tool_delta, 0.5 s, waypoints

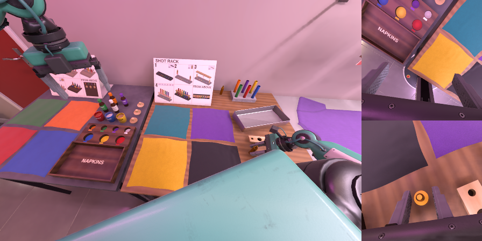R 376 580 282, -54 82 19, 34 0 94, 36. L -291 225 308, 0 100 0, 94 0 35, 110. Base. Camera 1440, 0 77 64, 100 0 0

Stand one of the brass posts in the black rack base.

R506500491500500500465 L500500500500500500500 B500500500
